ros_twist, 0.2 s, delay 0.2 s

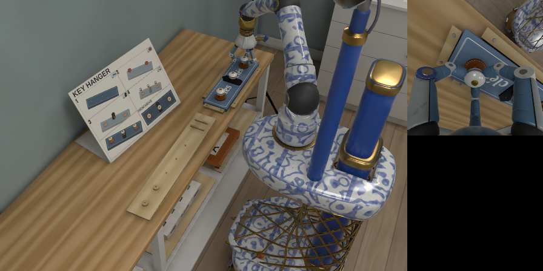R 432 -421 42, 0 -1 -100, -7 100 -1, 32, tips 0 -25 132, 21 11 132, -20 12 132. Base. Camera -153 1157 1265, 31 -63 -71, -89 -45 1

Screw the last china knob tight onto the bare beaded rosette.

twist: {linear: {x: 0.000, y: 0.000, z: 0.003}, angular: {x: 0.02, y: -0.04, z: -2.21}}
gripper: {position: 0.016}
thumb: {thumb_x: 0.000, thumb_y: 0.000, thumb_z: 0.000}
index: {index_x: 0.000, index_y: 0.000, index_z: 0.000}
middle: {middle_x: 0.000, middle_y: -0.005, middle_z: -0.001}
cmd_vel: {linear: {x: 0.000, y: 0.000}, angular: {z: 0.00}}
